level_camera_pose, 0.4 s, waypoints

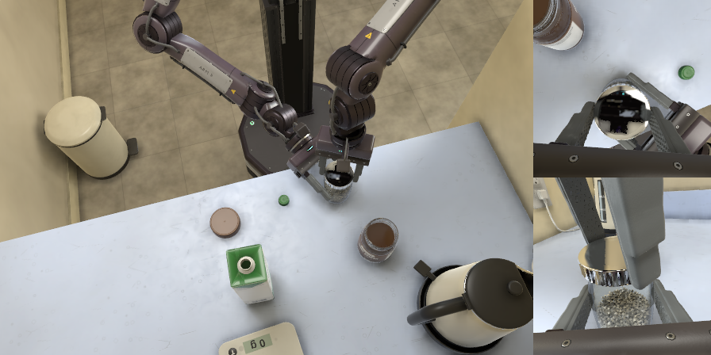R 99 950 400, 64 25 -72, -75 0 -66, 67. L 96 890 406, -5 98 -17, -96 0 27, 64. Camera 1001, -7 91 41, 100 7 0
R525737350564525428425500434067 L524723351495598483404500527064

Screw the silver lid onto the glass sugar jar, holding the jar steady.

R525737350564525428425500434060 L524724351495598483404500527057
